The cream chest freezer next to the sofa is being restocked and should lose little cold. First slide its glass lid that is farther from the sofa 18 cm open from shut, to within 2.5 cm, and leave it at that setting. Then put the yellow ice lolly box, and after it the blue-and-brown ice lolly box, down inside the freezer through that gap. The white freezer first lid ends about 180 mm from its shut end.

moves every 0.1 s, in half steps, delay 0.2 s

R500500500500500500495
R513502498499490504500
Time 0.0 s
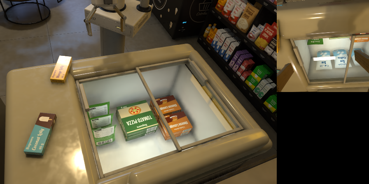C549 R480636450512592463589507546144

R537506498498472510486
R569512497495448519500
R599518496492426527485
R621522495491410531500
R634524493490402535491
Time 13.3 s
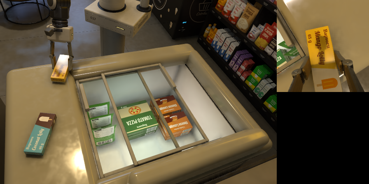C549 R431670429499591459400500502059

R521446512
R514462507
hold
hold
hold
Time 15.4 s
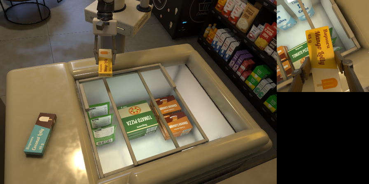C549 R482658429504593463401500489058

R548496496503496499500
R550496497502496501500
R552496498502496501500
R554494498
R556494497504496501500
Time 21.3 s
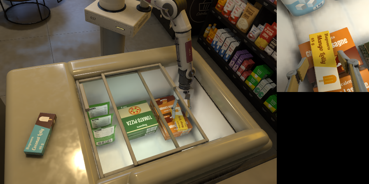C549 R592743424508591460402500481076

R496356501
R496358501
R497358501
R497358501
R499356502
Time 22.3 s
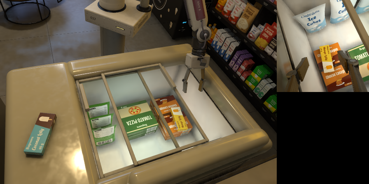C549 R592685424508591460402500481076

R452378478502504501503
R422404463502506501500
R399436450502506501504
R383466442502506501500
R373486439502508501500
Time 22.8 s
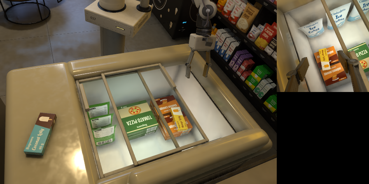C549 R585658421507591460402500482078

R371496438500508500500
R369502440500510500503
R369502440500510500500
R369500438500510500500
R371500438500508500500
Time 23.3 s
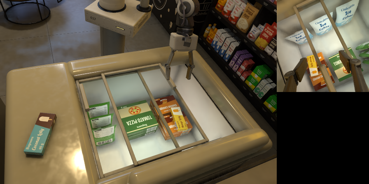C549 R559654408506592461401501487083

R371502438499508502503
R371502438499508502500
R371502438497510501500
R369502438498510499500
R369502440498508499503
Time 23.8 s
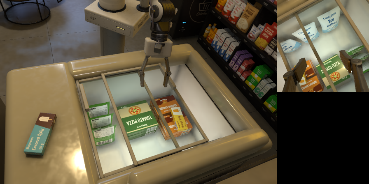C549 R531654395503592461400501494086

R369500438497508501500
R371500438497506501500
R371502438497506501500
R369502440497506501503
R369500438497506501500
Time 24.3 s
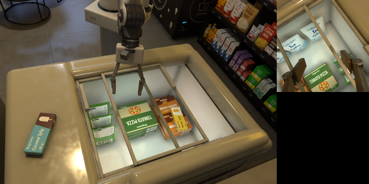C549 R504654382502591460400501499089

R369500438497506501500
R369500438
R371502438497504501503
R371502440496504501500
R371502440495504502500
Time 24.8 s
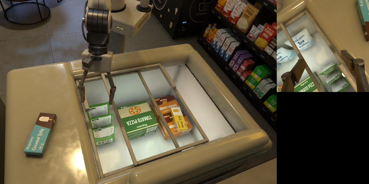C549 R473654368500591459400501503094

R371500440495502502500
R375502440
R388500446495500502500
R402502454495500502503
R422500463
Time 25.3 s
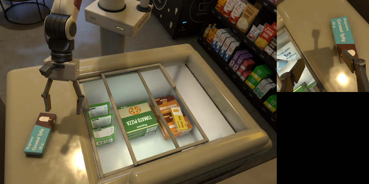C549 R448655356499590457400501505095

R440502472
R464500481
hold
R495498496
hold
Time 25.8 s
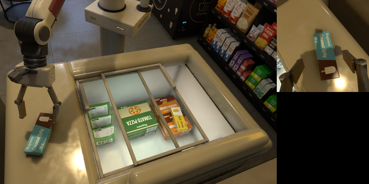C549 R432655348498589455400500505098

hold
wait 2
R501518496
R501534492500500500497
R500556487
R499564485500500500495
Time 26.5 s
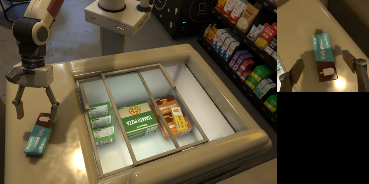C549 R431655348498589455400500505098

R499568485
R499564485
R500552489
R501538492
R499522496
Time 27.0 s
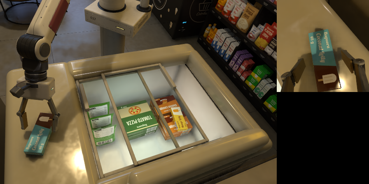C549 R431668345498589455400500505093

hold
hold
R500502500500502500464
hold
hold
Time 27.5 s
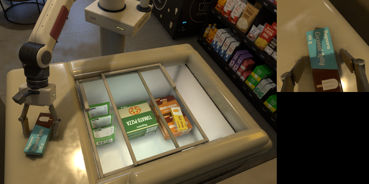C549 R431673344498589455400500505093

hold
hold
hold
R500498500
R505486504
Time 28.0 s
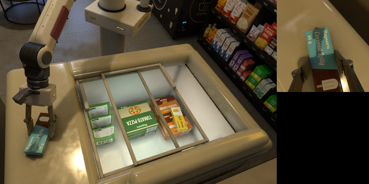C549 R431673344497589455400500506059

R509470510
R514450516
R517438519
R517438519
R515446518
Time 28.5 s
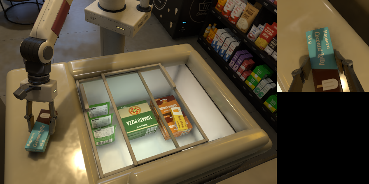C549 R433668345497589455400500506059

R510466512
hold
hold
hold
hold
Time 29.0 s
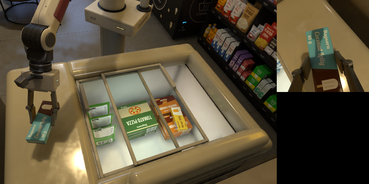C549 R436659348497589455400500506059

R525498513
R552498525
R586496540
R606496549503500499500
R618494556503498499500
R623494560
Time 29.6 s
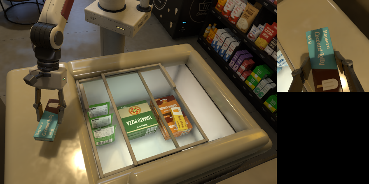C549 R445659352497589455400500506059

R623494560503498499500
R625494560504498499500
R626494558504496499500
R626494558
R623496560503496499500
